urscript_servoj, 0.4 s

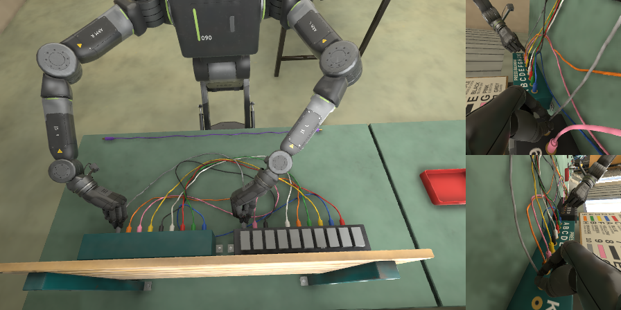R joints 88 46 -128 56 10 37 19, 632 -345 61, 71 3 -70, -2 100 2, 0, tips 17 39 125, 16 52 126, 6 44 71, -10 40 63, -21 39 57. L joints 90 22 -126 71 25 4 17, 638 51 63, 71 -5 -70, 4 100 -3, 0, tips 19 -38 125, 21 -51 126, 7 -44 65, -9 -41 58, -21 -40 53. Torso joints 327. Base. Camera 832 32 809, -50 -1 -87, 4 100 -3
servoj([1.5403, 0.8097, -2.2257, 0.9748, 0.1688, 0.6533, 0.3383]) # right
rq_move(255) # right
set_thumb([0.017, 0.039, 0.125]) # right
set_index([0.016, 0.052, 0.126]) # right
set_middle([0.006, 0.044, 0.071]) # right
set_ring([-0.010, 0.040, 0.063]) # right
set_little([-0.021, 0.039, 0.057]) # right
servoj([1.5739, 0.3834, -2.1922, 1.2329, 0.4326, 0.0688, 0.3015]) # left
rq_move(255) # left
set_thumb([0.019, -0.038, 0.125]) # left
set_index([0.021, -0.051, 0.126]) # left
set_middle([0.007, -0.044, 0.065]) # left
set_ring([-0.009, -0.041, 0.058]) # left
set_little([-0.021, -0.040, 0.053]) # left
set_torso([0.327])
set_base([0.000, 0.000, 0.0000])

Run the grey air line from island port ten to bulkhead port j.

servoj([1.5521, 0.8488, -2.2156, 1.0473, 0.1636, 0.6026, 0.3173]) # right
set_thumb([0.016, 0.054, 0.120]) # right
set_index([0.019, 0.037, 0.120]) # right
set_middle([0.006, 0.044, 0.066]) # right
set_ring([-0.010, 0.040, 0.059]) # right
set_little([-0.021, 0.039, 0.054]) # right
servoj([1.5582, 0.4170, -2.1517, 1.2845, 0.4131, 0.0195, 0.2745]) # left
set_thumb([0.017, -0.054, 0.119]) # left
set_index([0.019, -0.038, 0.120]) # left
set_middle([0.007, -0.044, 0.063]) # left
set_ring([-0.010, -0.041, 0.057]) # left
set_little([-0.021, -0.041, 0.051]) # left
set_base([0.001, 0.000, 0.0007])
